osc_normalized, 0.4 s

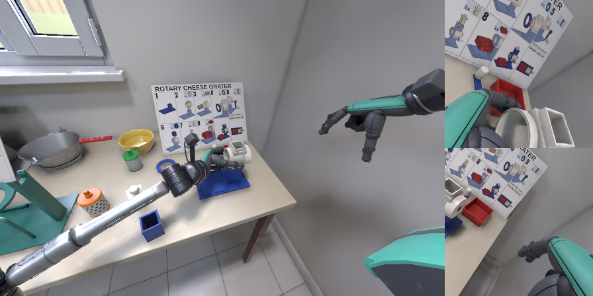R 343 -435 261, 0 0 -100, 100 0 0, 96, tips 15 -12 123, 23 105 124, 6 106 125, -10 40 66, -22 39 60. L 503 -217 119, -8 -97 -22, -96 2 26, 87, tips 16 4 124, 24 -100 126, 7 -97 125, -10 -41 61, -22 -39 55. Base. Camera 158 -31 471, 72 -30 -62, -34 -94 6

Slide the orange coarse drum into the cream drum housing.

[0.017, 0.043, 0.030, 0.029, -0.017, 0.122, -0.72, 0.001, 0.054, 0.003, 0.003, -0.055, 0.004, 0.000, -0.055, 0.000, 0.000, 0.000, 0.000, 0.000, 0.000, 0.000, 0.009, 0.085, 0.022, 0.000, 0.000, 0.000, -0.72, 0.000, 0.000, 0.000, -0.001, 0.028, 0.001, -0.005, 0.011, 0.001, 0.000, 0.002, 0.014, 0.001, -0.004, 0.014, 0.000, 0.000, 0.000]
